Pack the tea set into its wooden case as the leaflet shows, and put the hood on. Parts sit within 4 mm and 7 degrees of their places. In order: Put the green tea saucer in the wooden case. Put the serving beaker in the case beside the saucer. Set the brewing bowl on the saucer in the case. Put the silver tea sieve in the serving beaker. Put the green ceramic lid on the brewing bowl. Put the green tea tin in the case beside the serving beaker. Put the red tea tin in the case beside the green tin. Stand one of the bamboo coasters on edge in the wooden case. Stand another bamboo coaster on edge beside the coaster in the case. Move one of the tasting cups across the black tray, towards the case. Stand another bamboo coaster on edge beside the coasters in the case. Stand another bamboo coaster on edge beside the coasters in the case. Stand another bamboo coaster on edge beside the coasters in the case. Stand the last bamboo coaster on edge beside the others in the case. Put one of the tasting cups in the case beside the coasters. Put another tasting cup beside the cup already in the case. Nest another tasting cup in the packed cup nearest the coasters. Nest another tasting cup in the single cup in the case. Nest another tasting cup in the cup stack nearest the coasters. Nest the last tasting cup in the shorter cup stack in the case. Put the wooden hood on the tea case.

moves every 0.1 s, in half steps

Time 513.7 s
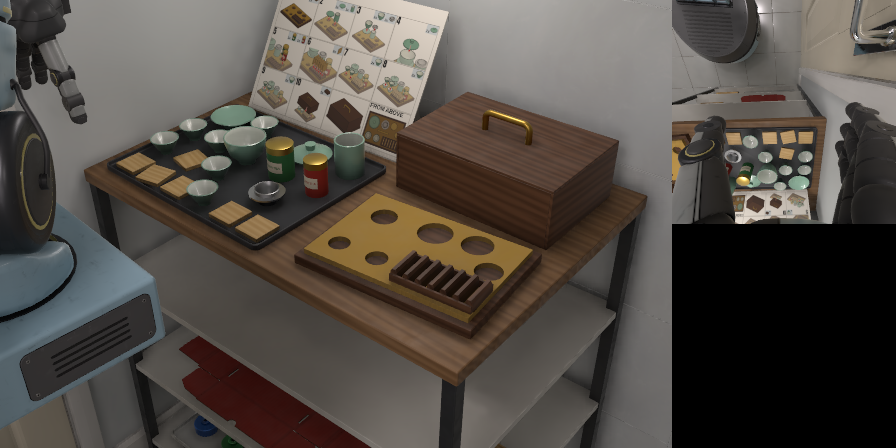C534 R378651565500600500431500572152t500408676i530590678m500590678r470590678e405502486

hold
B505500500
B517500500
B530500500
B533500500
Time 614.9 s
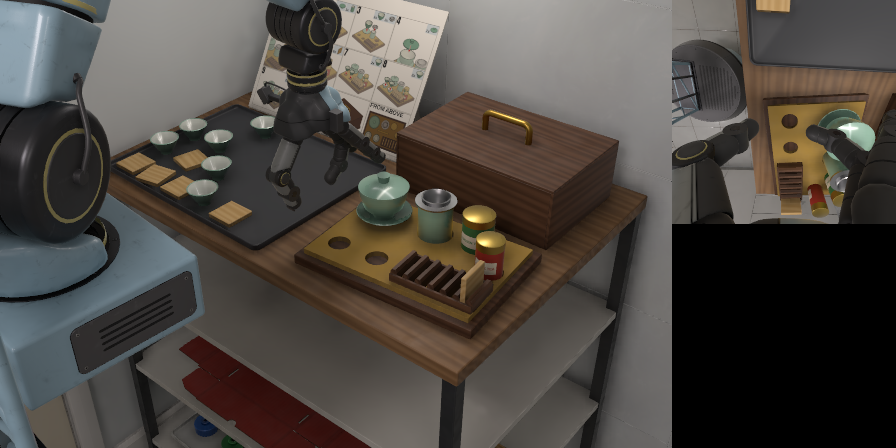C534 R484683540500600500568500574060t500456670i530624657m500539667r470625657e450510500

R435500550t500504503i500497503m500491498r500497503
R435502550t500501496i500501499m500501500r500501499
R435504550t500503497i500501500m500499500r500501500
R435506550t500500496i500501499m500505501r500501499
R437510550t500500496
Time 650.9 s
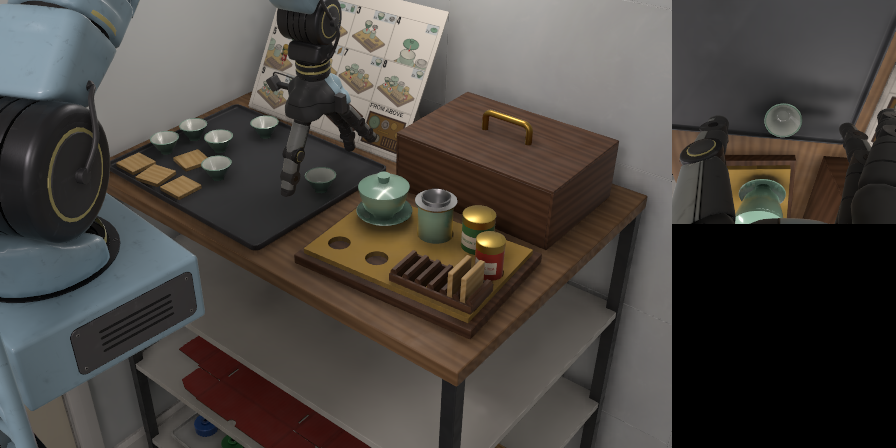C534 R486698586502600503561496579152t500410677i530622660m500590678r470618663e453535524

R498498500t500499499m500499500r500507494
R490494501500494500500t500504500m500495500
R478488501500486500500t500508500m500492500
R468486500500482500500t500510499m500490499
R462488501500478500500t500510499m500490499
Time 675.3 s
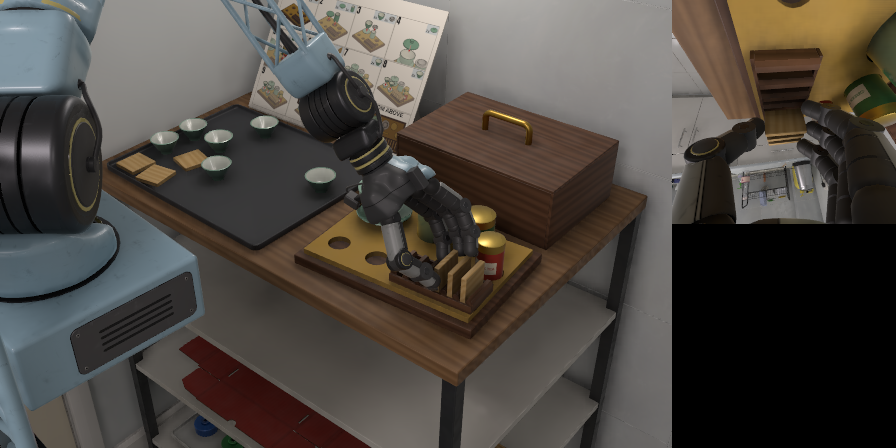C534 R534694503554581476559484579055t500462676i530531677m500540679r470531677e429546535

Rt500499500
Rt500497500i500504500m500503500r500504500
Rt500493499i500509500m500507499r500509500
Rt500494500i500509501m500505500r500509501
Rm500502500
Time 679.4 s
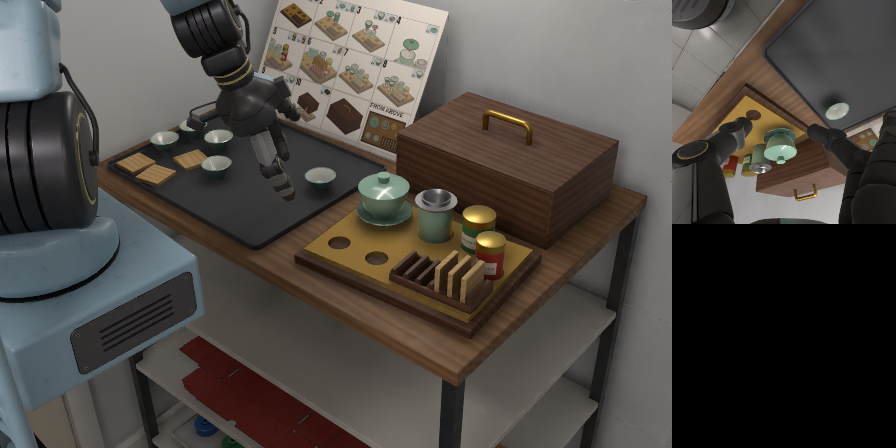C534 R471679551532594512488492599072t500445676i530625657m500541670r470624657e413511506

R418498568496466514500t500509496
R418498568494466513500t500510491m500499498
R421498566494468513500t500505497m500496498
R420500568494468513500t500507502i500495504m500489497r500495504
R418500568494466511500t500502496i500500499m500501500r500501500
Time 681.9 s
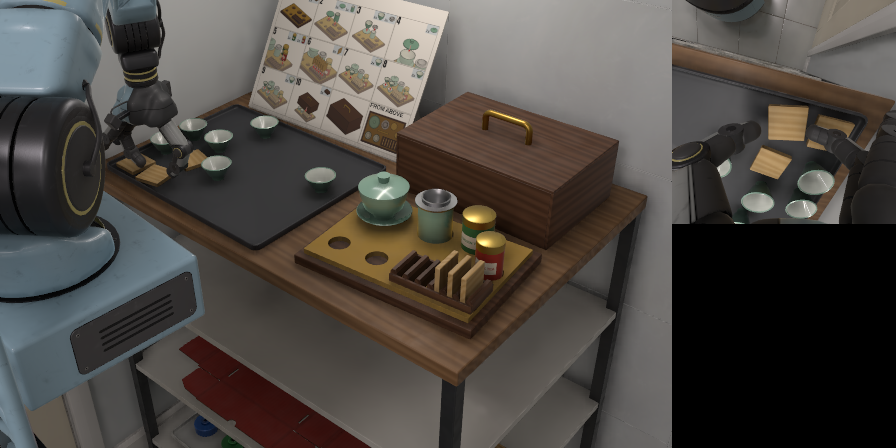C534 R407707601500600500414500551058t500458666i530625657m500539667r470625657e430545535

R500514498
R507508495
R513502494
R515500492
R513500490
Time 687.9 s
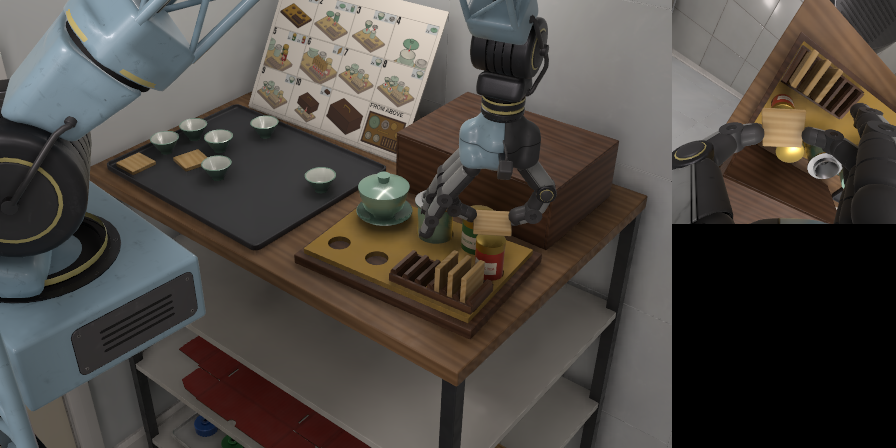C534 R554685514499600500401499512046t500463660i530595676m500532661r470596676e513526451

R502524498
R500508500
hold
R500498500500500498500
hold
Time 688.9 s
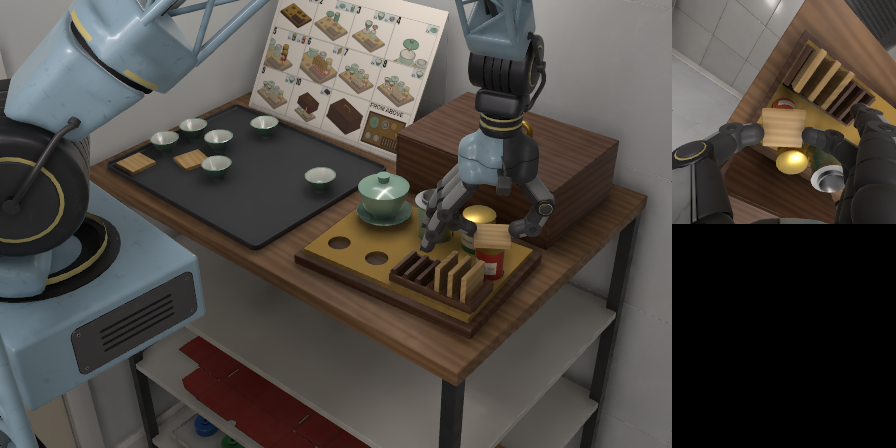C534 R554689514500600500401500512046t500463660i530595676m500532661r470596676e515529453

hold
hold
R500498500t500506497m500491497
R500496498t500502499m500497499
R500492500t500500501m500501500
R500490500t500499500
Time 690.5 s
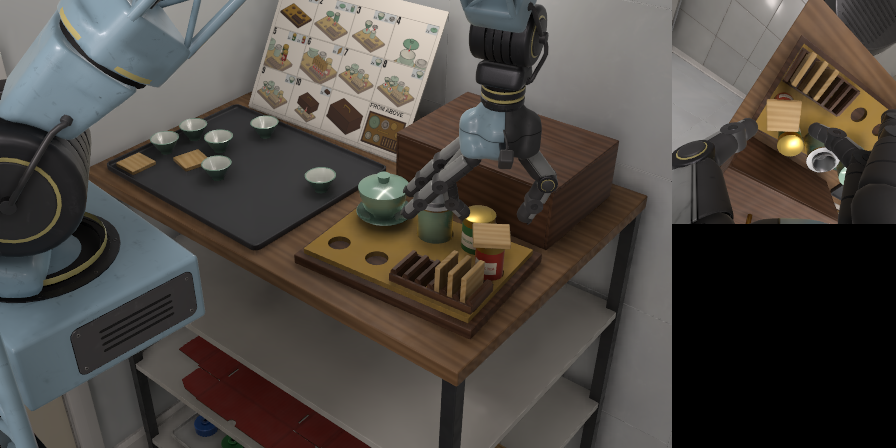C534 R554679514500600500401500512068t500453673i530623658m500544674r470624658e511523449

Rt500501499i500501499
Rt500493503i500496503m500506503r500496503
Rt500477507i500485511m500518506r500486511
Rt500467507i500475517m500531506r500475517
Rt500461501i500475515m500538501r500472516
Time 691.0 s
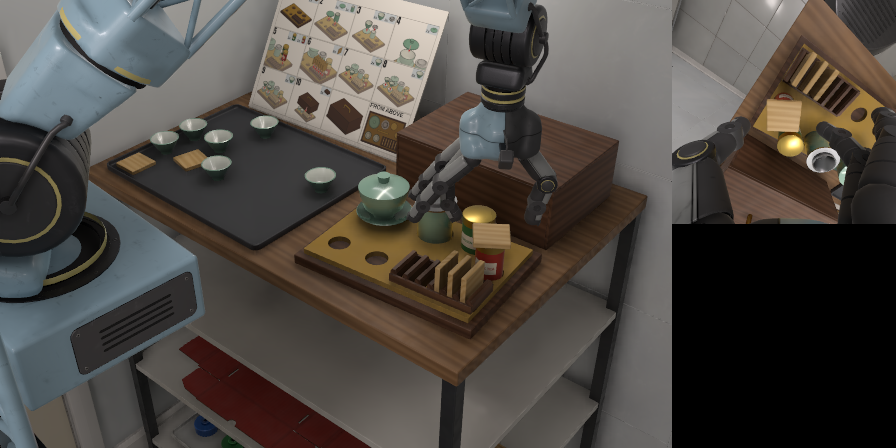C534 R554679514500600500401500512103t500436678i530611667m500561680r470611667e511523449

Rt500472498i500480511r500479511
Rt500485497m500515498
Rt500494498m500506499
hold
R500500500498502500500t500499499i500497500m500498500r500498500
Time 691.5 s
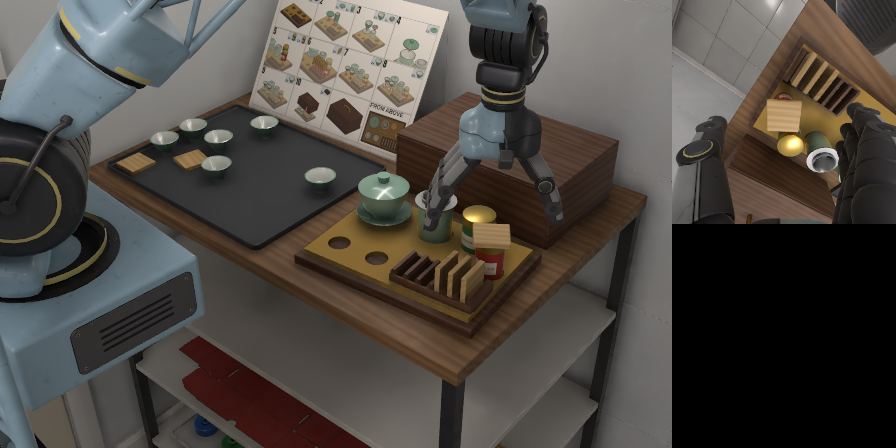C534 R554679514500600500401500512152t500409676i530591678m500590678r470591678e511523449

R500496500494510501500t500504500i500494500m500494500r500495500
R500490502488520502500t500508500i500492500m500491500r500492500
R499488504485528504500t500510500i500491500m500490500r500490500
R499488504483532506500t500510500i500490500m500490500r500490500
R502490502483532506500t500509500i500489500m500490500r500490500
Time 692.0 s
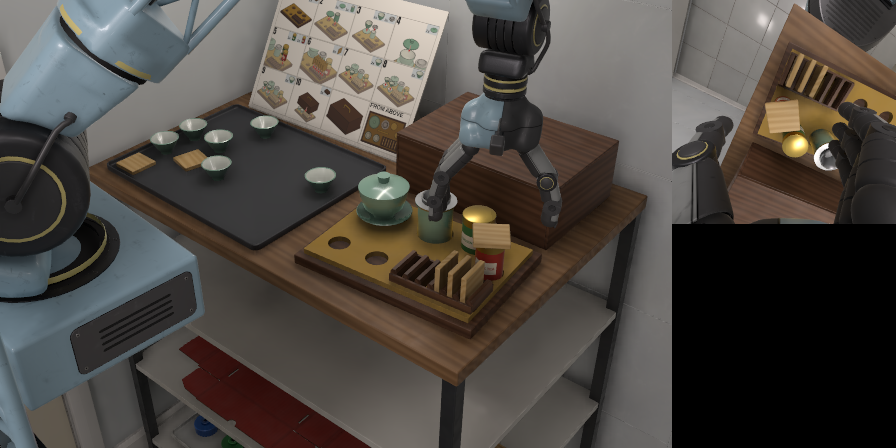C534 R554677514496600491405499530135t500419676i530578678m500577679r470578679e510523456

R504490501483532508500t500507500i500489500m500490500r500490500
R504492501483532508500t500506499i500489499m500489499r500490499
R504490501483532510500t500506500i500489500m500489500r500490500
R504490503485532510500t500507499i500489500m500489500r500490500
R504492503485532510500t500508499i500489500m500489500r500489500
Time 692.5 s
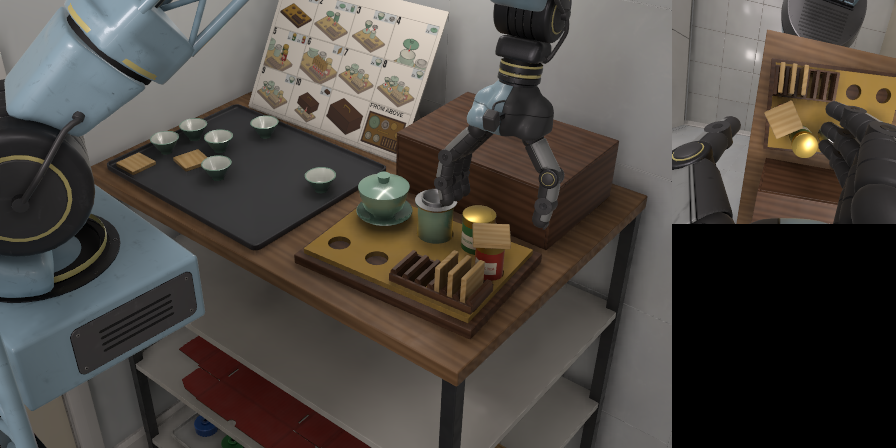C534 R554674514484597479418499557109t500429676i530562678m500561678r470563678e511528463

R506492501484532512500t500509500i500489500m500489500r500489500
R506494499486532512500t500509500i500489500m500489500r500489500
R508494499488530513500t500510500i500489500m500490500r500489500
R508494499488530515500t500510500i500495500m500495500r500495500
R508496499488532517500t500510500i500496500m500496500r500495500
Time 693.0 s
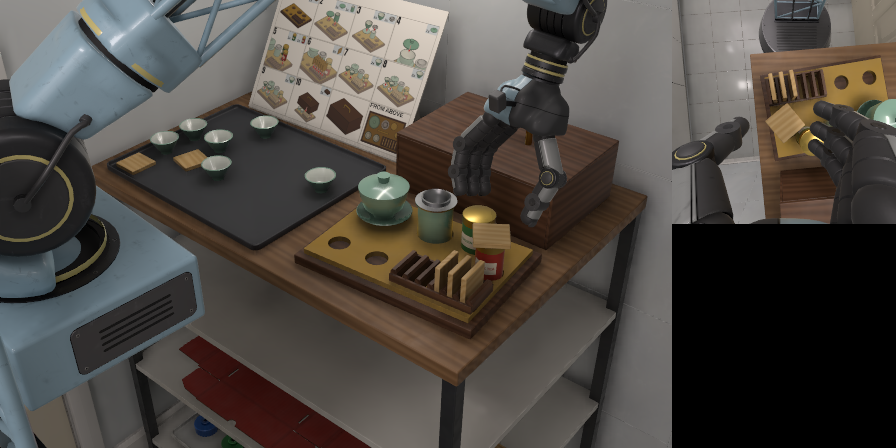C534 R555672514467591474437500578081t500441676i530546678m500546678r470547678e516536467

R510498499490532517500t500510500r500497500
R510498497492532515500t500504500i500499500m500499500r500499500
R510500497492532515500t500505500i500496500m500496500r500496500
R510504497492532517500t500501500i500499500m500499500r500499500
R510506497493532519500t500504500
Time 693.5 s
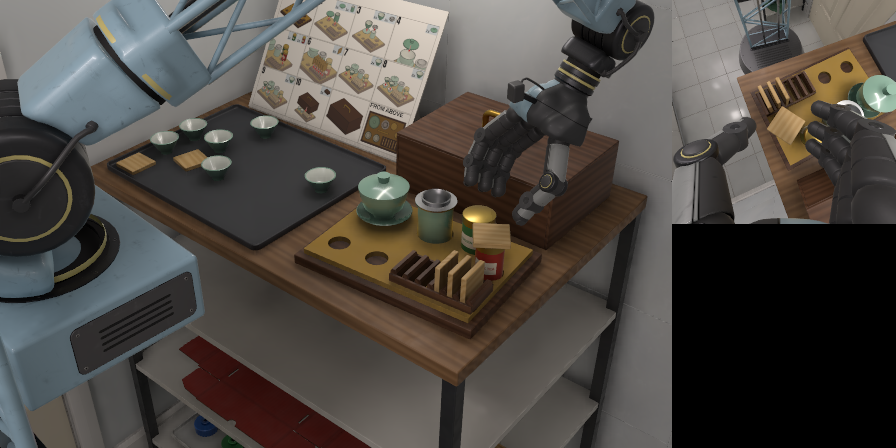C534 R558672514448583479463500593070t500450676i530543678m500543678r470544678e523546467

R511506495496534518500t500506500i500498500m500498500r500497500
R509508495496534518500t500512498i500495499m500495499r500494499
R507510495498532518500t500502500i500501500m500501500r500501500
R506512497497532520500
R506512497499532520500r500504500
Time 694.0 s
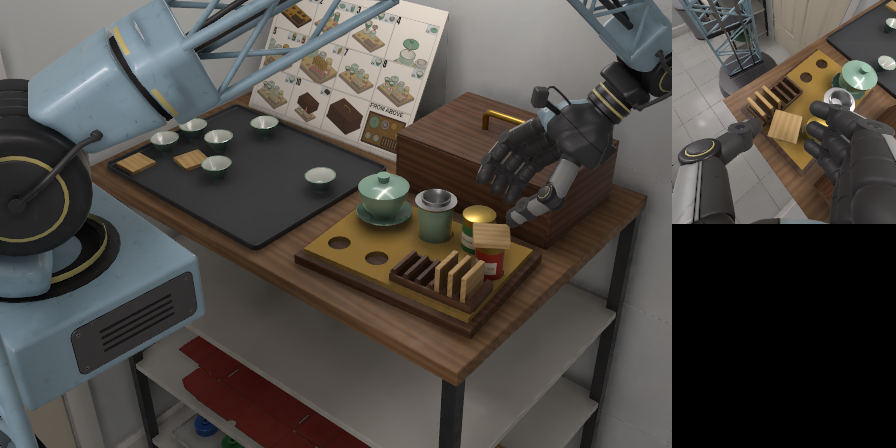C534 R559674514433574492488500599061t500457675i530542678m500541678r470542678e530557462

R504512497502532518500
R502512498502532518500
R503514496502532516500
R503522496502528514500
R501530496504522513500
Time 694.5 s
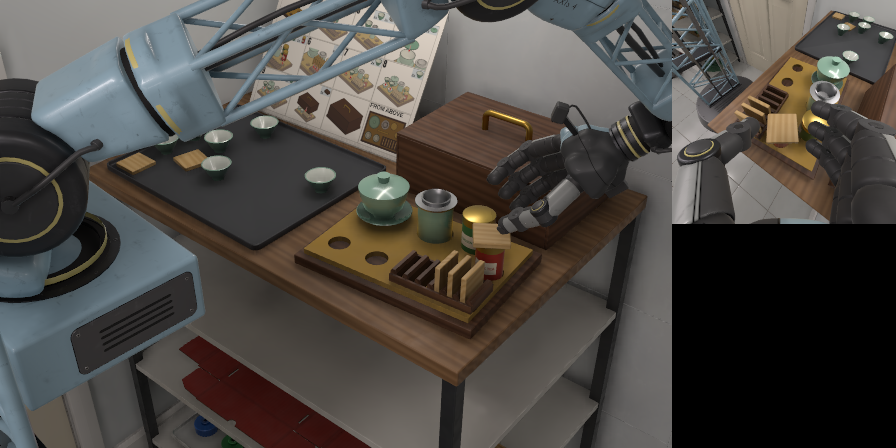C534 R560677513422561515519500598066t500454676i530544678m500544678r470544678e536565454

R498538500
R500538500502504502500
R498524500
R500508500
R500500500
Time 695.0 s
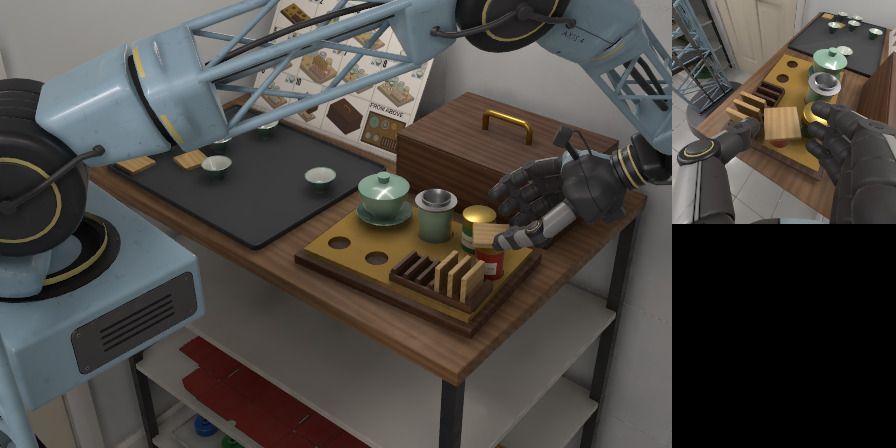C534 R560684513421558520524500597066t500454676i530544678m500544678r470544678e538571452

hold
R500502500
R498510500
R498522500498500498500
R498526500
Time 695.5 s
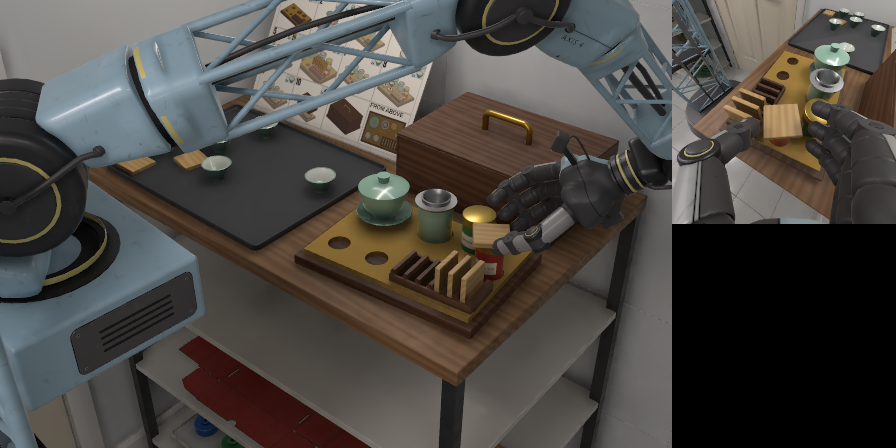C534 R560687513422559519524500597066t500454676i530544678m500544678r470544678e538572452

R500524500
R500514500
hold
hold
hold
Rt500502500i500498500m500498500r500498500
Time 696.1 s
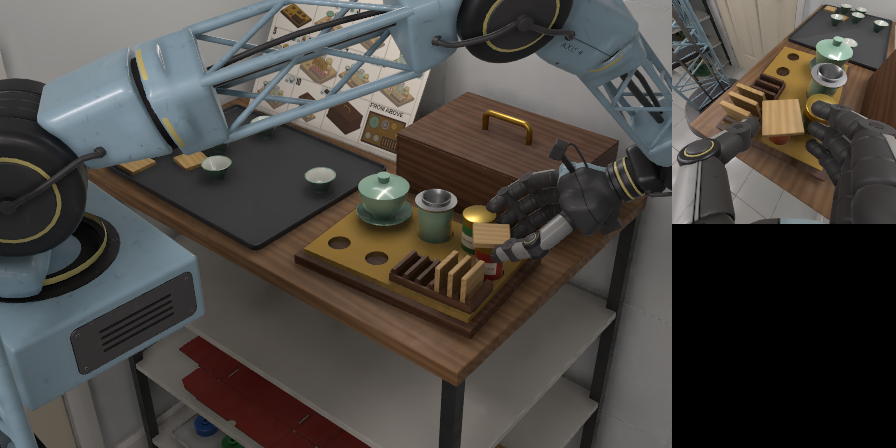C534 R560690513422559519524500597066t500454676i530544678m500544678r470544678e539574453

Rt500505500i500495500m500495500r500495500
Rt500509500i500492500m500491500r500491500
Rt500505500i500495500m500495500r500495500
Rt500505500i500495500m500495500r500495500
Rt500501500i500499500m500499500r500499500
Rt500505499i500498500m500497500r500498500
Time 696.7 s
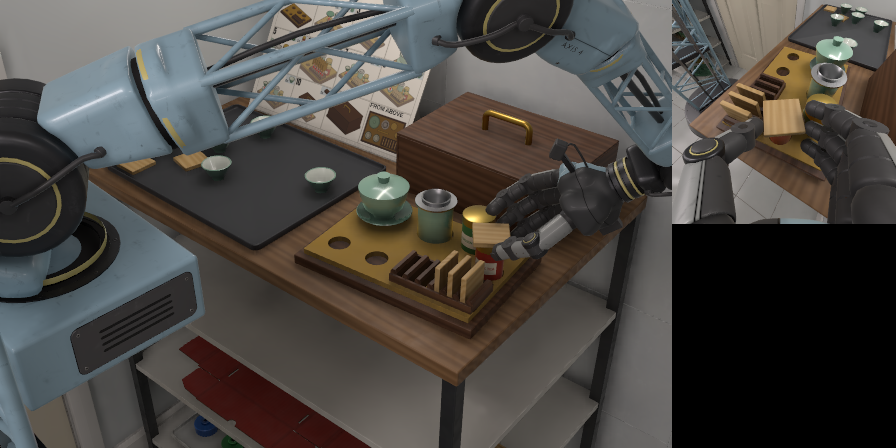C534 R560690513422559519524500597054t500460676i530536678m500538678r470537678e539574453

Rt500509498i500497499m500495499r500497499
Rt500513497i500495499m500493498r500495499
Rt500511497m500492498
Rt500511498i500496500m500488498r500495500
R500498500t500509498i500497500m500486498
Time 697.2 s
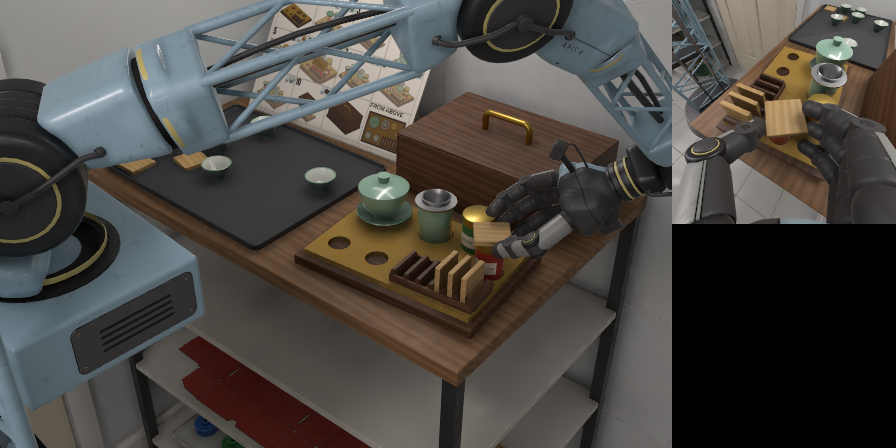C534 R560690513422559519524500597052t500465675i530532677m500540678r470532677e539574453

R500494500
R498482498499502494500t500508499m500488499
R496472497496506487500t500506499m500489498
R492464499491508479500t500505499i500501500m500490498r500501500
R488466498486510472500t500504499i500502500r500502500
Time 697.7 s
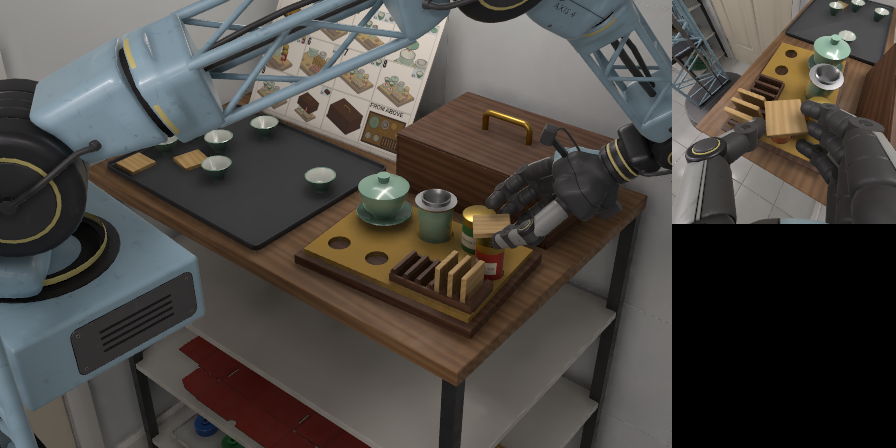C534 R559684513429568520528502596052t500465676i530530677m500540679r470530677e535563452

R484468498480510469500t500503499m500491498r500503500
R480472495478510469500
R478476499476508471500t500505499m500490498r500501500
R476480497476506471500t500507499i500499500m500489498r500499500
R474484499476504471500t500509499i500498500r500498500
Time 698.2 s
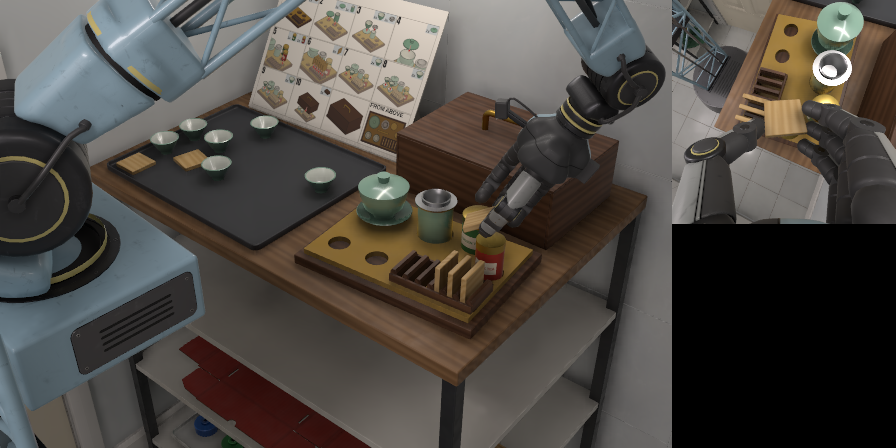C534 R554679512452587509538511592052t500464676i530531677m500539678r470531677e521538459

R472488496476504471500t500509498m500489498
R472492496478504471500
R472492496478504469500t500507499i500501500m500491499
R470494496480502467500t500506499r500501500
R468494498482502465500t500505499m500491499
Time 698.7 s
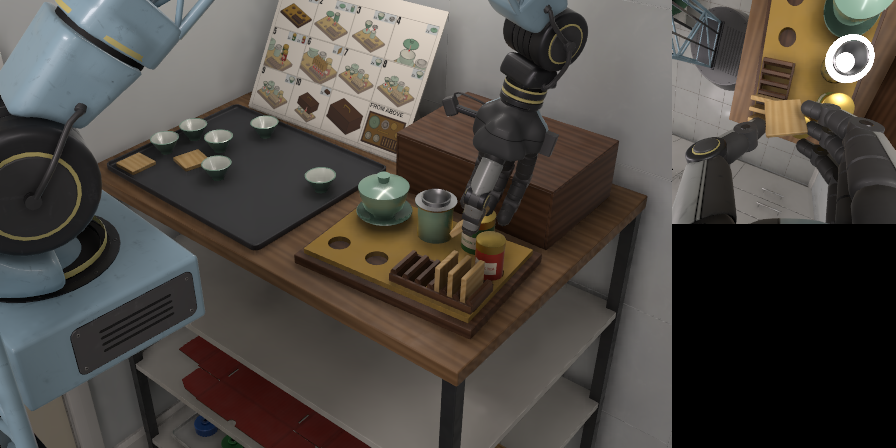C534 R548677510475597495545516588052t500464676i530531677m500539679r470530677e503523471

R468498498487502464500t500504499i500501500
R468498496489502462500r500501500
R468500496491502462500
R468500496493504463500m500490498
R472502496496504467500
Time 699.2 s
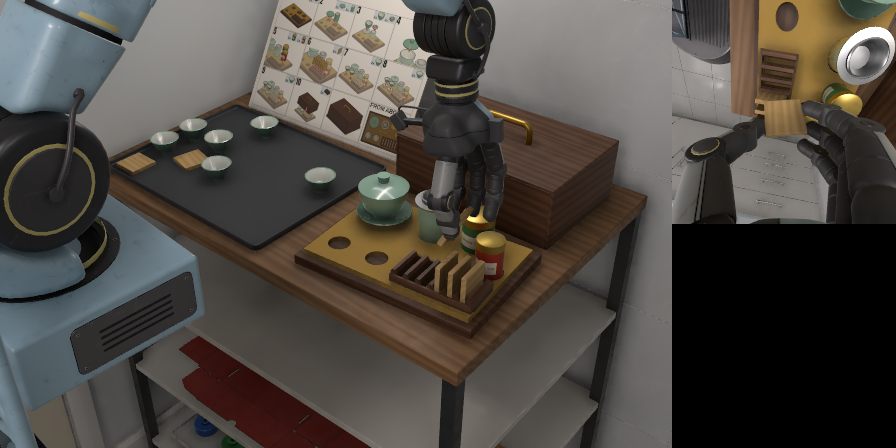C534 R541677509510599487552506585052t500463676i530531677m500539679r470531677e481513483

R476504497500504472500t500506499m500490498
R478504495499504474500t500507499m500490498r500499500
R480504495499504476500
R480506497501502480500
R482508498501504480500
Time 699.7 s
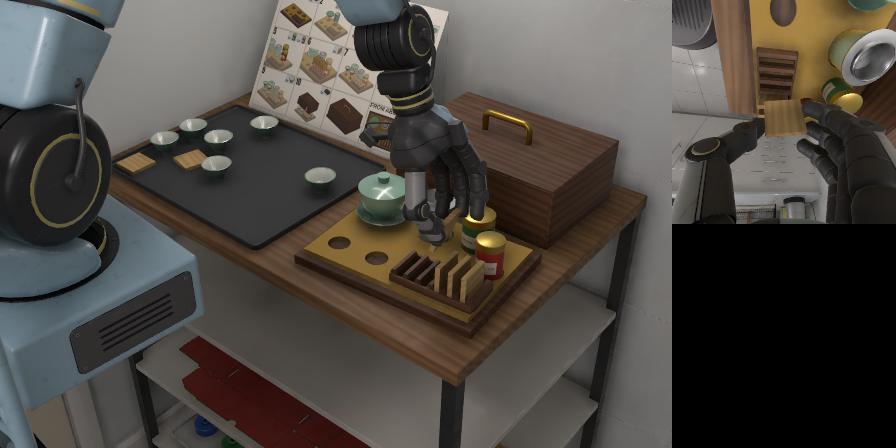C534 R536678508529595488555493583052t500464676i530531677m500539678r470531677e463512496

R484508496501504480500t500506499m500491499
R482508500499504480500r500501500
R482510498499506480500m500492499
R484512496499506480500t500505499m500491498
R486514498497506479500
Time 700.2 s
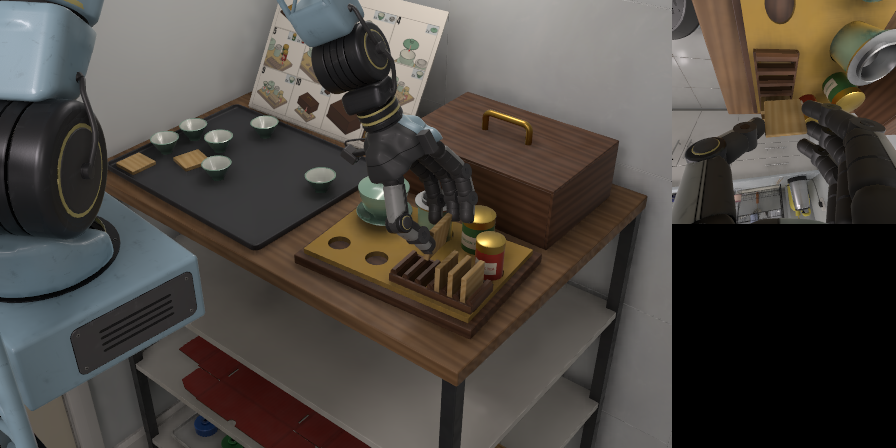C534 R532680507543589487557484581052t500464676i530531677m500539679r470531677e443519513

R486518498495508479500
R488522498493508477500
R492524501494506481500t500506499m500490498
R496526501496504485500
R502520498
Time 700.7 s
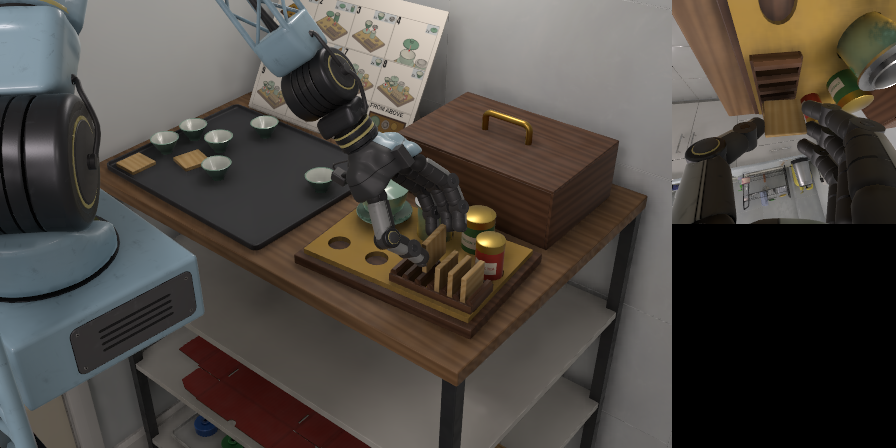C534 R530686507557580481558477578052t500463676i530531677m500538678r470531677e422537531

hold
R500500500498500500500
hold
hold
R500506498500500498500
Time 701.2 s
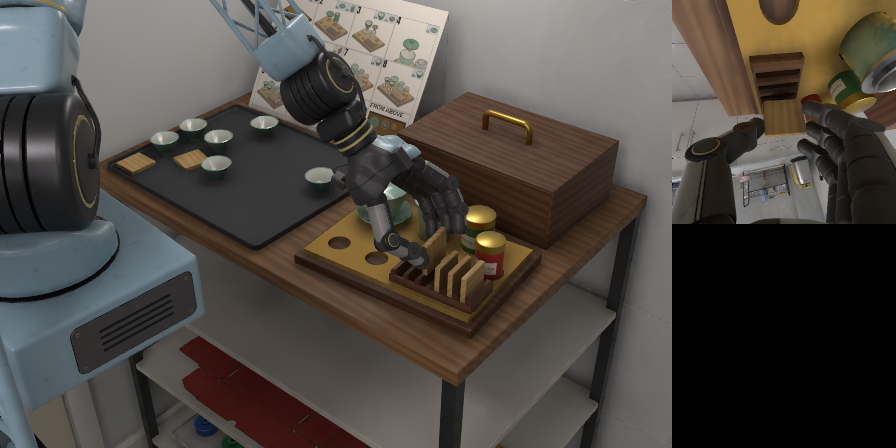C534 R530687507557580480558477578052t500463676i530531677m500538678r470531677e421540532

R498512498
R496516497
R498518500
R499520496
R499520496
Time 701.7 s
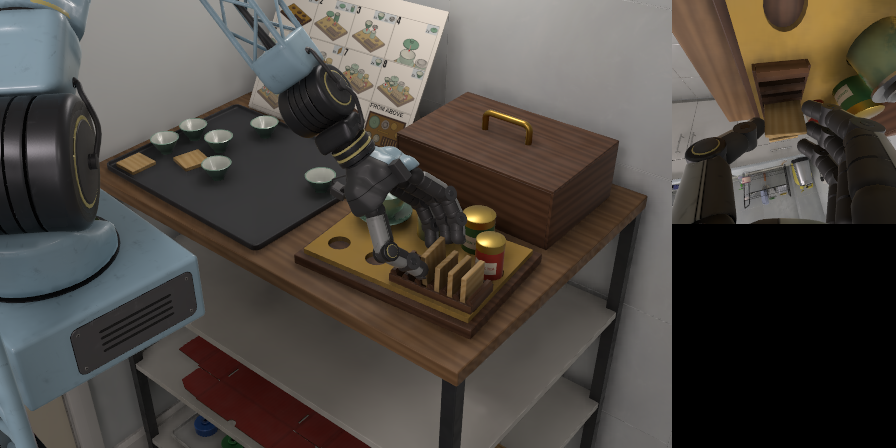C534 R530692506558579480558477578052t500463676i530531677m500538678r470531677e420545535

R500518500497500504500
R503516504493500507500
R503510504
hold
hold
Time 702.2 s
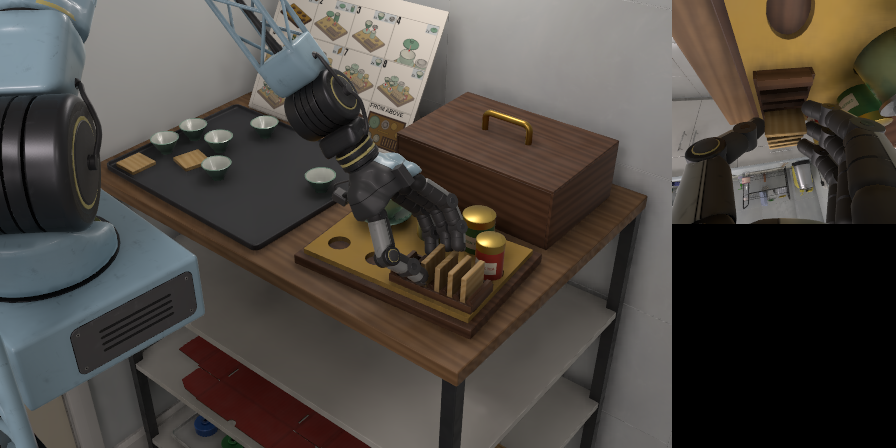C534 R530694506555580478559481579052t500463676i530531677m500538678r470531677e423546536

R500500500
Rt500505499m500493499
Rt500502500m500498500
R498500498t500499500m500501500
Ri500501500r500501500
Rt500499500i500502500r500502500
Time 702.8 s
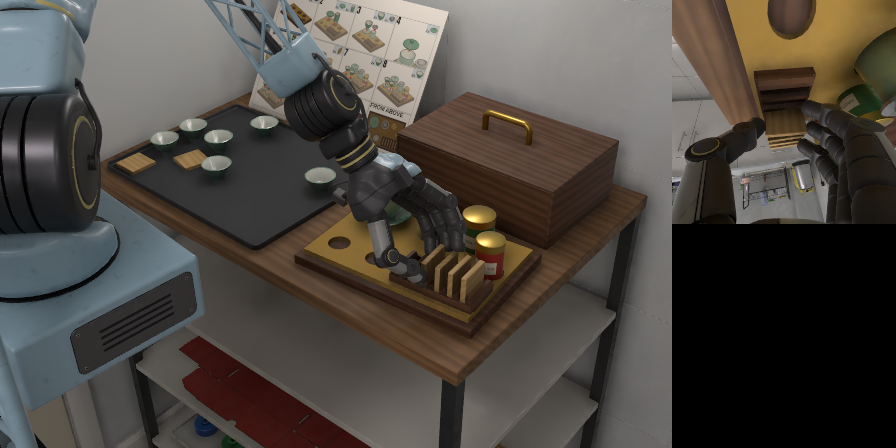C534 R530694506555580478559481579055t500462676i530532677m500540679r470532677e423546536

Rt500498500m500501500
Rt500496500i500504500m500503500r500504500
Rt500493499i500508500m500507499r500508500
Rt500494500i500508501m500505500r500508501
hold
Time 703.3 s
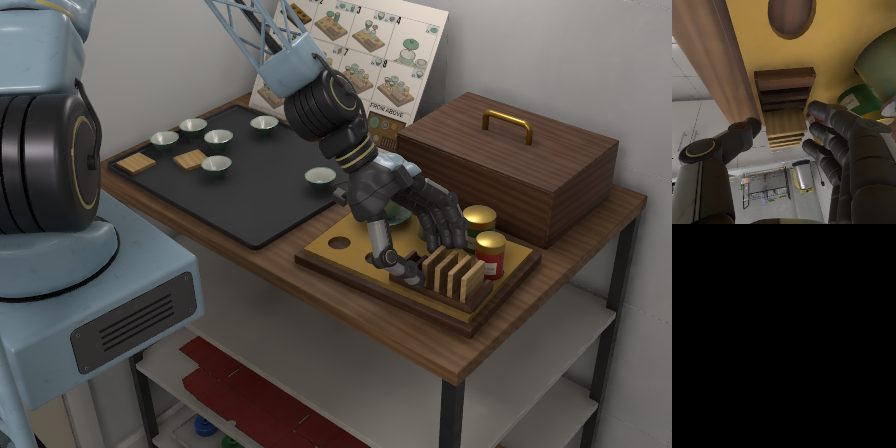C534 R530694506555580478559481579066t500457676i530539678m500546678r470539678e423546536

R500498500i500503500m500499500r500503500
R500496500i500502500m500498500r500502500
R500490500m500497500
R500480500m500497500
R500470500
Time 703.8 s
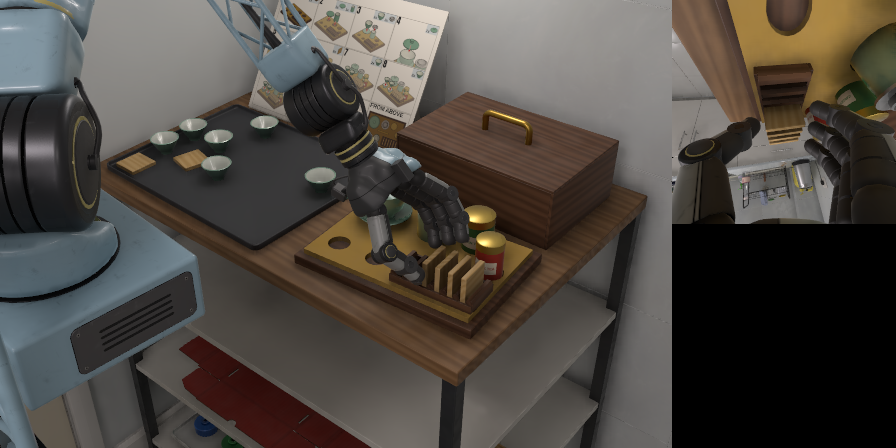C534 R530691507555580478559481579065t500455676i530542678m500543678r470542678e423544535

R500470498
R500476498
hold
R500496500
hold
hold
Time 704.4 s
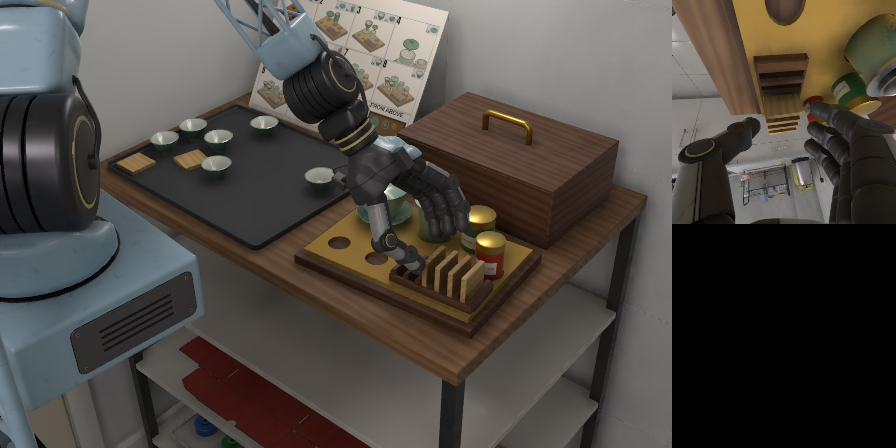C534 R530687506555580478559481579064t500455676i530542678m500543678r470542678e422540532

Ri500501500r500501500
Rt500493502i500511502m500507502r500512502
Rt500477504i500535501m500522503r500535501
Rt500462502i500562491m500532502r500562491
Rt500460498i500565481m500539498r500564480
Rt500474497i500547478m500528497r500546478
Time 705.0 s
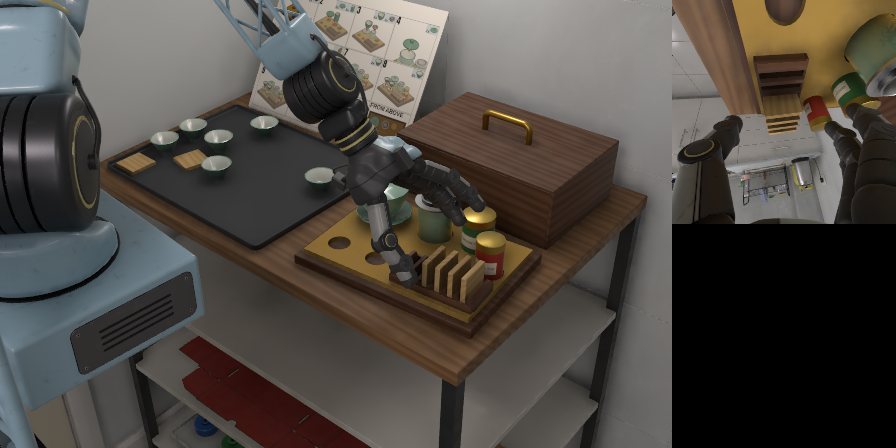C534 R530687506555580478559481579129t500423680i530601673m500575681r470601673e422540532

Ri500520487r500522486
Rt500492497i500507494m500505498r500510492
Rt500495498i500505496
R498498502500502502500t500498499i500505495m500499500
R484490514500506502500t500504500m500495500
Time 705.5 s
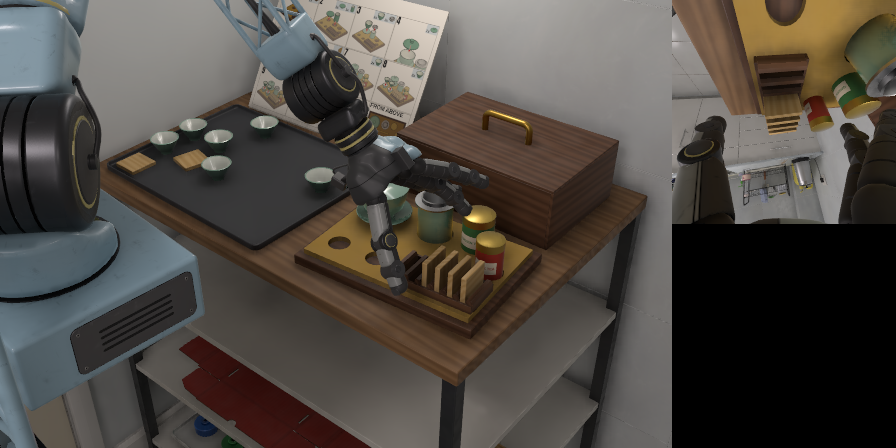C534 R530687506555580477559481578152t500408676i530623659m500590678r470624657e422539532

R466482528501510504500t500508500i500502498m500492500
R443484547503516506500t500510500m500490500e473466476
R430490557503522506500t500510499m500490499e473470478
R423496566505524509500t500509499m500490499e470478484
R420498568505526509500t500507499m500490499e474482486
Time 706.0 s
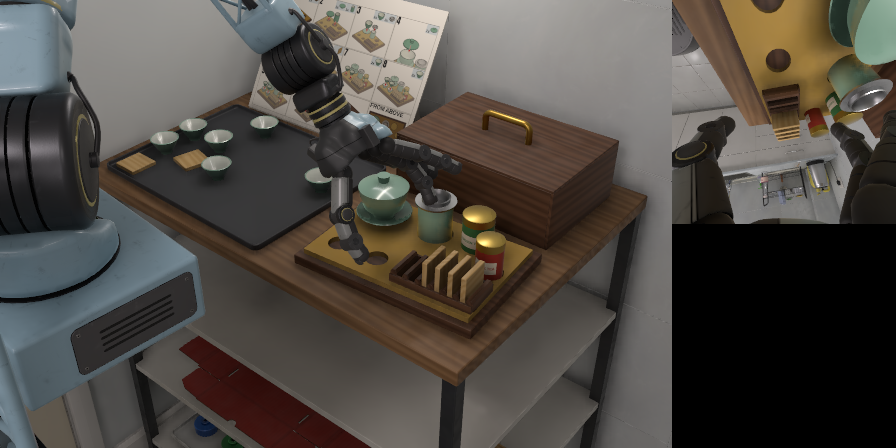C534 R515684518547584472571483568130t500422676i530625657m500575678r470624657e415533527

R420500568507528509500t500506500m500490500e477486489
R420500568507528509500t500506500m500489501
R420500568507528509500t500507500m500489501
R418500568509528509500t500508500m500488500
R421500566509530509500t500508500m500489500
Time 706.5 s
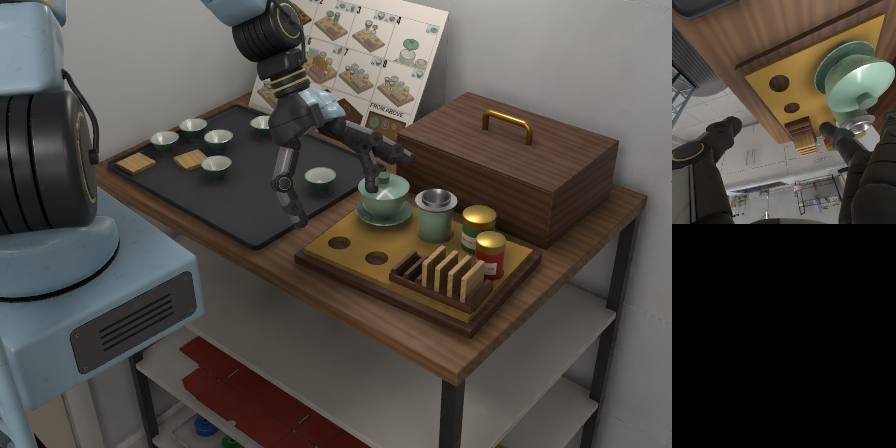C534 R493684535534588467587484547104t500431676i530625657m500558678r470624657e408530525

R421500566509530509500t500508500m500489500
R420500568511530508500t500509500m500489496
R420500568511532508500t500509500m500489491
R419498566511532508500t500510500m500495496
R421500566511532508500t500510500m500496494
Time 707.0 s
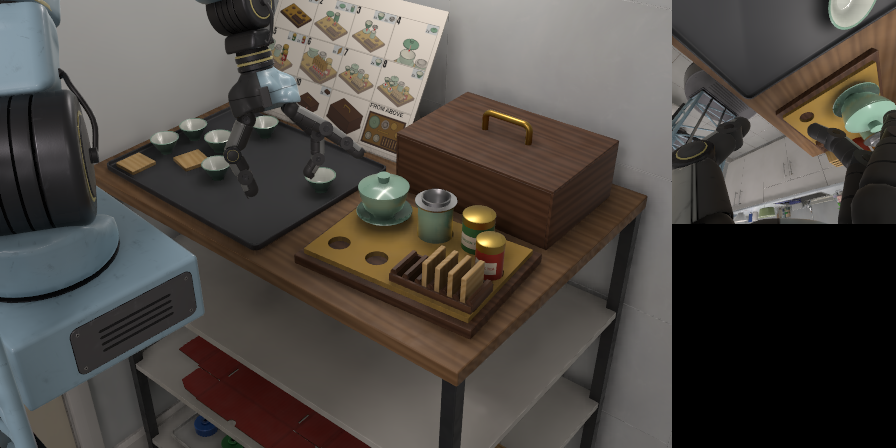C534 R471684552519593468597487520076t500443676i530625657m500542672r470624657e403531524

R421500566513532506500t500509499m500498496
R421500566514532504500t500509494
R421500566514530504500t500510489
R419500564514530504500t500505500i500498502m500493498r500499502
R419500566514530504500t500500499i500501500m500500499r500501500e466510500
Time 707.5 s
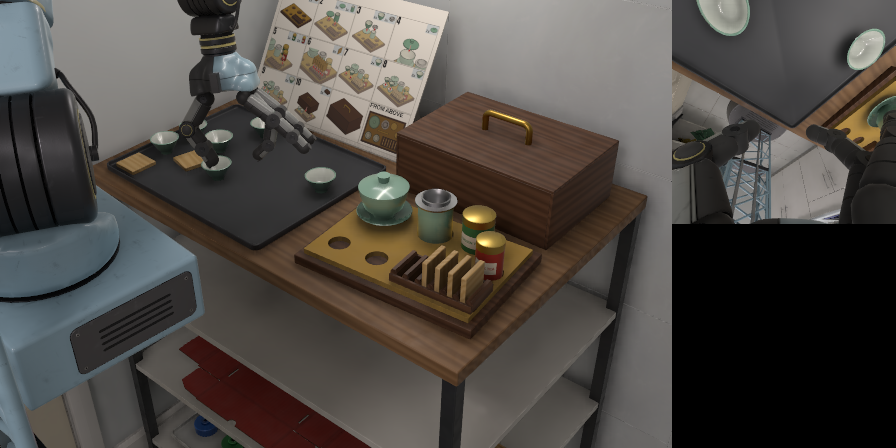C534 R449684569508596475599489491058t500456670i530624657m500538668r470624657e396532524

R421500564512530502500t500502496m500501500
R419500564512530502500t500505497i500499501m500496499r500497502
R419500566514530500500t500501497i500499500m500502501r500499500
R419500564514530500500t500500497r500502498
R419504564512528500500i500502498m500504501
